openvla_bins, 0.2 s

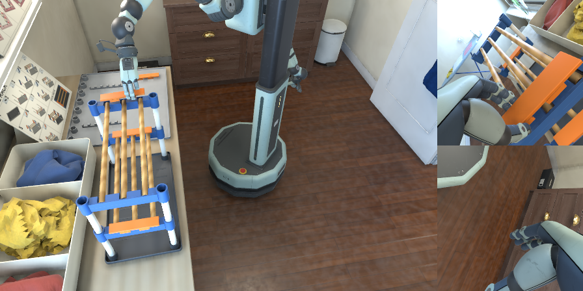R 469 -366 2088, 42 31 85, -86 -16 49, 81, tips 13 -10 103, 18 89 104, 3 90 105, -11 90 102. L -290 -174 1076, 0 67 74, -20 -72 66, 25, tips 13 -20 104, 19 -58 105, 5 -58 105, -8 -36 46. Base. Camera 1854, 0 -67 -74

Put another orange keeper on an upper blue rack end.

128 128 128 128 128 128 255 128 128 128 128 128 128 128 128 128 128 128 128 126 130 132 127 128 127 33 128 128 128 128 128 128 128 128 128 128 128 128 128 128 128
